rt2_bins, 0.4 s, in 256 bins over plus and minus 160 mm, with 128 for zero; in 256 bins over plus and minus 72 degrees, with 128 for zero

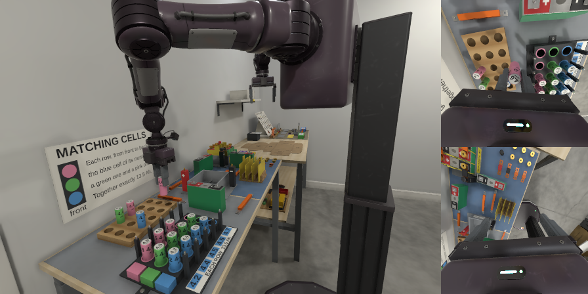R 381 -320 404, 0 0 -100, -82 -57 0, 110. L 464 320 150, 0 0 -100, -100 -3 0, 25. Base. Camera -94 710 407, 59 -78 -22, -80 -59 -5

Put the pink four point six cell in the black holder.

0 128 128 128 128 128 128 0 72 140 126 128 128 66 255 128 128 128
